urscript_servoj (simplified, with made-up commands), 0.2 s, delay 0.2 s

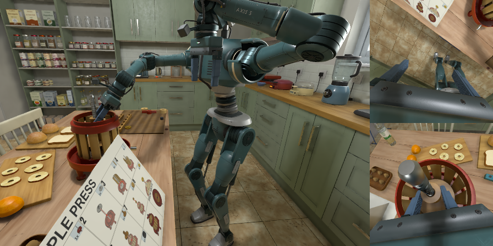R joints 88 10 -102 69 -125 56 -112, 660 -2 230, 64 8 -76, 12 -99 -1, 45. L joints 126 73 -97 122 114 -107 52, 330 306 419, 0 0 -100, 0 -100 0, 110. Torso joints 465. Base. Camera 637 800 490, -41 -84 -35, -90 44 2
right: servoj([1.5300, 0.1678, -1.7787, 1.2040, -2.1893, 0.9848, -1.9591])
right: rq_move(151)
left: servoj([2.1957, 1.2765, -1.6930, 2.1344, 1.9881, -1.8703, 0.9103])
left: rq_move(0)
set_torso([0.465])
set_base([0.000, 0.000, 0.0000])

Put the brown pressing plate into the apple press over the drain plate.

right: servoj([1.5012, 0.1606, -1.7931, 1.1942, -2.2129, 0.9643, -1.9411])
right: rq_move(174)
left: servoj([2.1967, 1.2782, -1.6923, 2.1367, 1.9890, -1.8709, 0.9112])
set_base([0.000, 0.000, 0.0001])
